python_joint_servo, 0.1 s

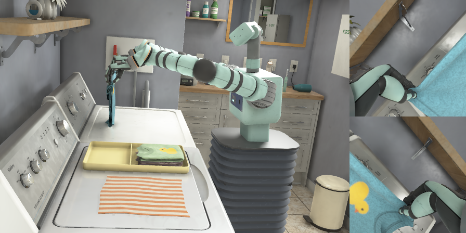R joints 94 55 -64 81 74 -78 77, 684 -194 235, 35 -2 -94, 94 -5 35, 0, tips 13 31 105, 18 43 106, 3 43 105. L joints 107 44 -82 71 78 -66 78, 698 94 235, 35 -2 -94, -94 5 -35, 0, tips 13 -30 105, 18 -42 105, 3 -41 105. Torso joints 270. Base. Camera 676 1701 529, -16 -95 -26, -99 15 8
right.servo_j([1.636, 0.963, -1.112, 1.414, 1.287, -1.356, 1.350])
right.gripper.move(0.000)
right.move_thumb(0.013, 0.031, 0.105)
right.move_index(0.018, 0.043, 0.106)
right.move_middle(0.003, 0.043, 0.105)
left.servo_j([1.865, 0.771, -1.426, 1.243, 1.367, -1.156, 1.358])
left.gripper.move(0.000)
left.move_thumb(0.013, -0.030, 0.105)
left.move_index(0.018, -0.042, 0.105)
left.move_middle(0.003, -0.041, 0.105)
torso.move(0.270)
base.move(0.000, 0.000, 0.000)

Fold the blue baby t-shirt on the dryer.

right.servo_j([1.603, 1.002, -1.117, 1.517, 1.271, -1.378, 1.423])
right.move_thumb(0.019, 0.071, 0.080)
right.move_index(0.014, 0.015, 0.089)
right.move_middle(0.005, 0.029, 0.097)
left.servo_j([1.847, 0.813, -1.437, 1.353, 1.331, -1.177, 1.442])
left.move_thumb(0.018, -0.070, 0.080)
left.move_index(0.013, -0.014, 0.088)
left.move_middle(0.004, -0.029, 0.097)
